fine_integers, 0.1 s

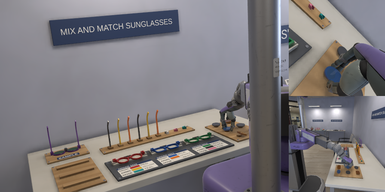R 687 -307 19, 0 -1 -100, 100 9 0, 29, tips 14 23 122, 24 67 123, 7 67 123, -9 32 78, -18 32 70. Base. Camera -443 560 534, 91 -36 -22, -39 -92 -10
68729,-30676,1914,21173,23188,-95,2878,1439,2323,12241,2424,6706,12348,670,6696,12332,-916,3168,7816,-1831,3179,7032,0,0,0

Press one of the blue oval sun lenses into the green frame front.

68733,-30680,1880,21172,23189,-97,1191,1643,3721,11842,2321,5796,12196,570,6219,12076,-816,3068,7416,-1681,3129,6682,0,0,0
